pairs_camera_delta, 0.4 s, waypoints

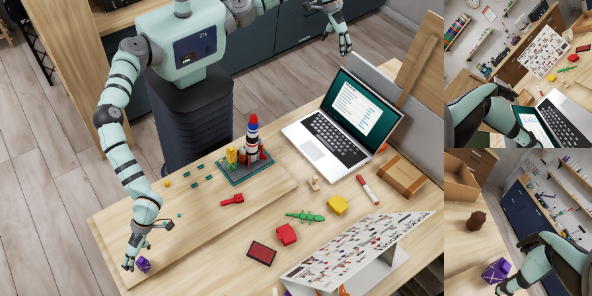R -260 346 1171, 0 63 78, -54 65 -53, 71, tips 13 -3 105, 18 81 105, 4 81 106. L 381 -350 1272, 2 60 80, -56 -66 50, 81, tips 13 10 103, 18 -89 104, 3 -90 105. Base. Camera 1254, -2 -60 -80

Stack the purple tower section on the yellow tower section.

R: position x=+1 y=+20 z=+27 rotation rx=+0.1 ry=+0.0 rz=+0.0 grip=-25 thumb thumb_x=-1 thumb_y=+14 thumb_z=+0 index index_x=-1 index_y=-14 index_z=+0 middle middle_x=+0 middle_y=-13 middle_z=+0 | L: position x=+0 y=+0 z=+0 | base forward=+0 left=+0 turn_left=+0.0
